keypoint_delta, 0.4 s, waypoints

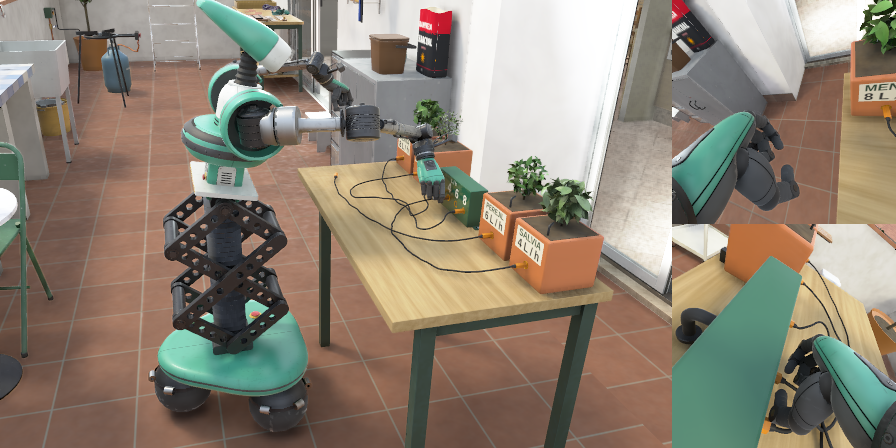R 330 723 1749, 12 99 2, 16 0 -99, 12, tips 17 27 107, 17 66 108, 6 43 74, -10 40 64, -22 39 59. L 37 565 2246, 15 98 -14, -64 -1 -77, 12, tips 18 -28 107, 17 -66 108, 7 -43 75, -10 -40 66, -21 -39 59. Base. Camera 758, 1 42 91, 100 -1 0

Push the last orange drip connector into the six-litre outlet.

R492478498501500496499500504t500501500i500499500m499501500r500500501l501501499 L500501500497499497503500504t500501499i500499500m500500499l499500500 B500500500
